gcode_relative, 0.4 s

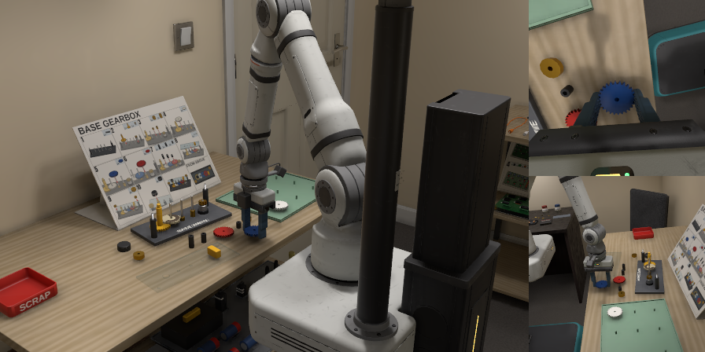R 430 -162 787, 0 0 -100, -99 15 0, 50. Base. Camera -466 941 1511, 57 -73 -37, -79 -61 0

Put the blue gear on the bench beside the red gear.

G91 G1 X-0.9 Y-0.8 Z-8.2 A0.0 B0.0 C0.0 S39.6
